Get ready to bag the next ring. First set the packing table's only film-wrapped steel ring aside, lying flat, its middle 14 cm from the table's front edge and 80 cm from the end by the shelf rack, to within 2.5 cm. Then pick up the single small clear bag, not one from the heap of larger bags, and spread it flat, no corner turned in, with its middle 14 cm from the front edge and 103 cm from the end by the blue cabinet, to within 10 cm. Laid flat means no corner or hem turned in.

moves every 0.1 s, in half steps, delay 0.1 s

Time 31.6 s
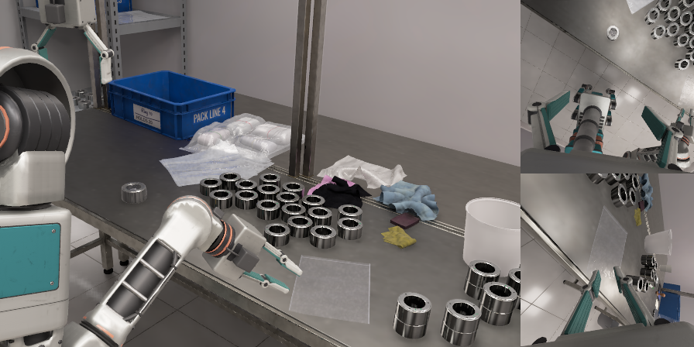C524 R518658477568564535557423529031e428651395 L401579544500600500595500469144e317516537

R533414523500500500521
R527428520
R522446515
R511470508
hold
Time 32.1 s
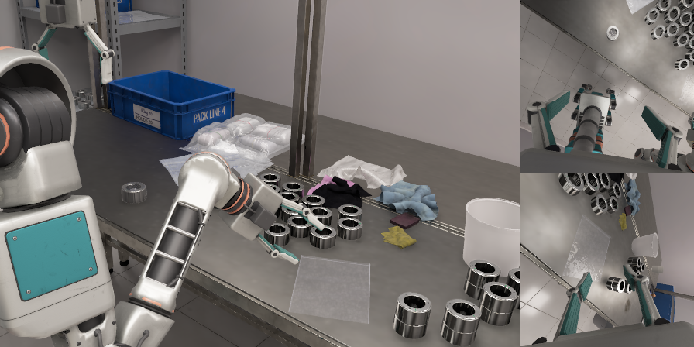C524 R525639482568564535557423529071e449648402 L401579544500600500595500469144e317516537

hold
hold
hold
R500500500
hold
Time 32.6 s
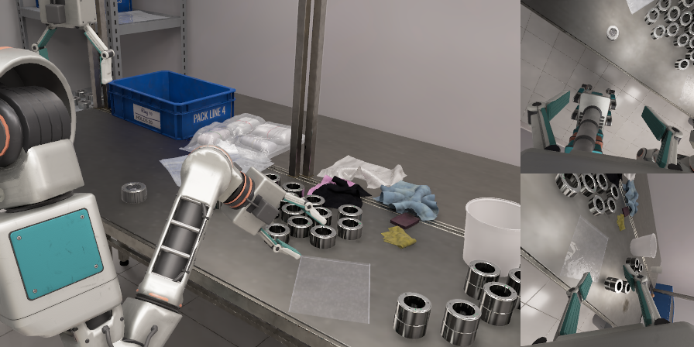C524 R525636483568564535557424529071e451648402 L401579544500600500595500469144e317516537

hold
hold
hold
hold
hold
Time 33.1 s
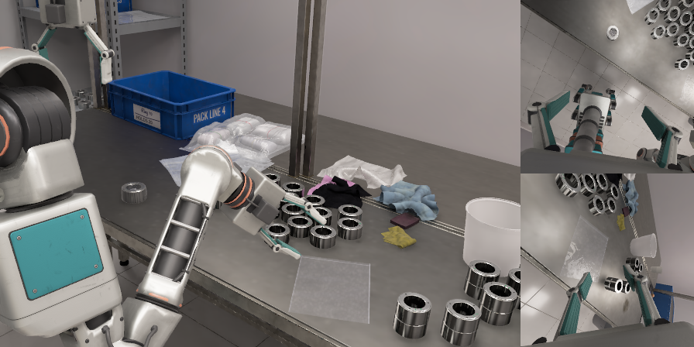C524 R525636483568564535557424529071e451648402 L401579544500600500595500469144e317516537

done
